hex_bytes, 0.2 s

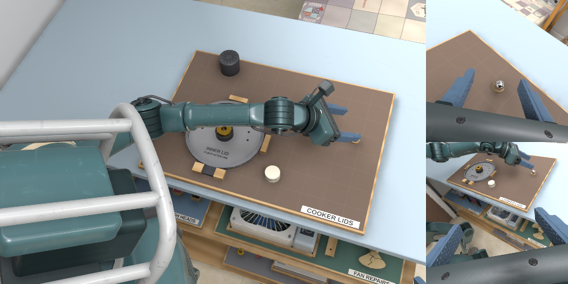R 193 760 156, -28 52 81, 94 -1 34, 110. L 224 931 590, 80 57 20, 25 0 -97, 67. Base. Camera 1013, -9 85 51, 99 10 0

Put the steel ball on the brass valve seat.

8008008008008008000007CF84391880080080064D800800800
